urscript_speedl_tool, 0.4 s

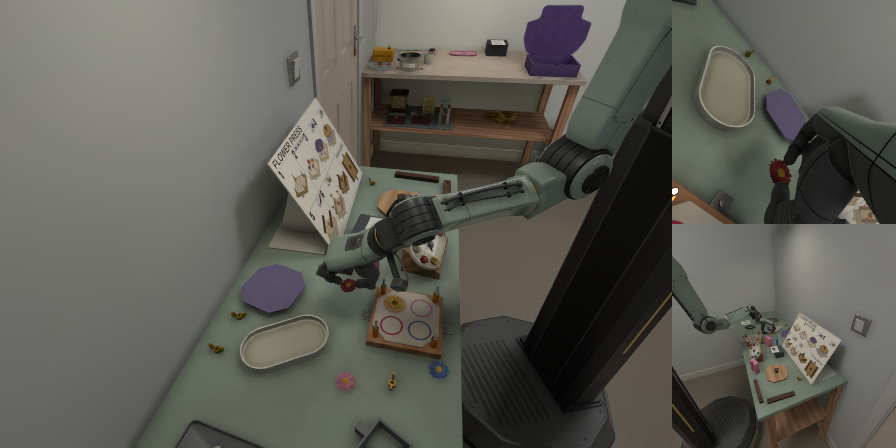R 6 620 562, 4 97 24, -97 -2 24, 15, tips 22 31 129, 23 78 131, 8 53 82, -13 49 73. Base. Camera 677, -2 62 78, 100 4 0

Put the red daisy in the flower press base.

speedl(in_tool([0.048, -0.183, -0.056, 0.01, -0.02, -0.02]), a=5)
rq_move(230)
set_thumb([0.000, 0.003, -0.001])
set_index([0.000, -0.003, -0.001])
set_middle([0.000, 0.000, 0.000])
set_ring([0.000, 0.000, 0.000])
set_base([0.000, 0.000, 0.000])
